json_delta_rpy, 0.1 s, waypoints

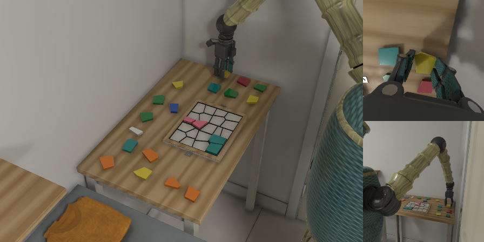R 764 -473 43, 0 0 -100, -13 -99 0, 49. Base. Camera 28 978 1173, 41 -63 -66, -84 -55 -1

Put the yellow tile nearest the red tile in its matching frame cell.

{"arm": {"position": {"x": -18.1, "y": 70.4, "z": 20.9}, "rotation": {"roll": 0.1, "pitch": 0.0, "yaw": -17.9}, "grip": 0.42}, "base": {"forward": 0.3, "left": 0.0, "turn_left": 0.0}}
